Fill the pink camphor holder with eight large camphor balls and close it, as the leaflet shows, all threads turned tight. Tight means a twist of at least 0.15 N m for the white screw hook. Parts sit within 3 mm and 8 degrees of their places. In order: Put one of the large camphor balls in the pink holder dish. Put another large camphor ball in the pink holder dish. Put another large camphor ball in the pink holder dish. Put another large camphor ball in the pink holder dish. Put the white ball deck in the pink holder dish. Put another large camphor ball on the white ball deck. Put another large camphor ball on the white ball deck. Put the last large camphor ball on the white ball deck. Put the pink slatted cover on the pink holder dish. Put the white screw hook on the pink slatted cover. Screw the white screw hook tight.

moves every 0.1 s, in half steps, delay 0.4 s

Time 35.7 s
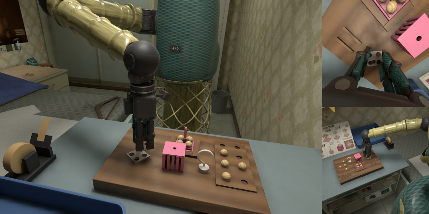C524 R488580370500600500529500404032e405488450

R501530498e501520496
R500522500e501518496
hold
R502502501
hold
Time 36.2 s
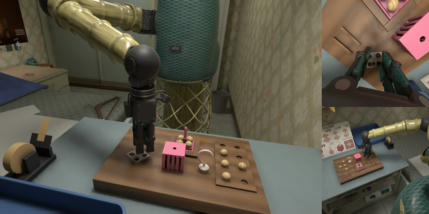C524 R488583370500600500529500404032e406489450

R500500500
hold
hold
R500498500500500500477
hold
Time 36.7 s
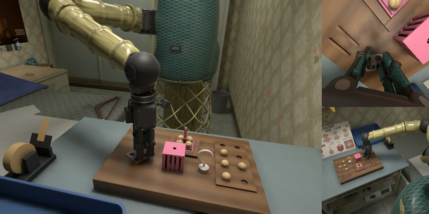C524 R488586370500600500529500404032e406492449

hold
hold
hold
hold
R502494501500498500500
R502480501500496500500
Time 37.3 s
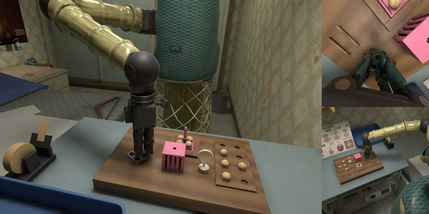C524 R488586370500600500529500404012e406491450

R509462503500490500500
R524446510500480500500e504476501
R540440518500472500500e509474499
R552444522500468500500e517476493
R562448524500466500500e525476490
R569456528502466501500e530478487
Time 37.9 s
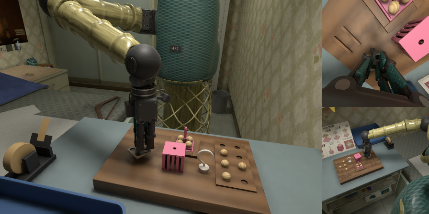C524 R490580370500600500535500406012e406489450

R570462529502466501500e532480486
R574468530500466500500e536486483
R572482531500468500500
R565498527501472498500
R546512520501478498500
